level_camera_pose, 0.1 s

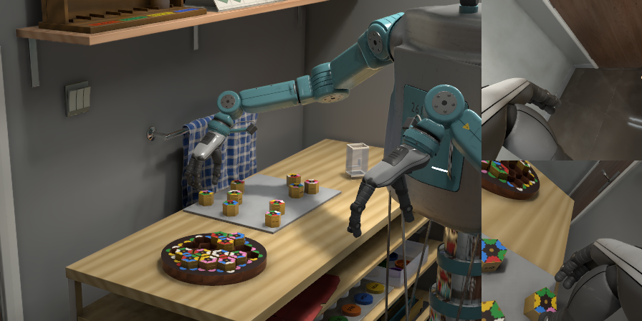R -91 697 2065, 0 100 0, -72 0 -69, 45, tips 15 17 124, 21 76 126, 4 77 125. L 246 509 1298, 0 100 0, 89 0 46, 96, tips 15 12 123, 21 -106 124, 4 -106 125. Base. Camera 767, 0 29 96, 100 0 0
R477674766500600500428500431045t500500500i500500500m500500500 L562627575500600500589500546096t500500500i500500500m500500500 B500500500

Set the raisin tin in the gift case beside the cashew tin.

R477677766500600500428500431044t500501500i500499500m500499500
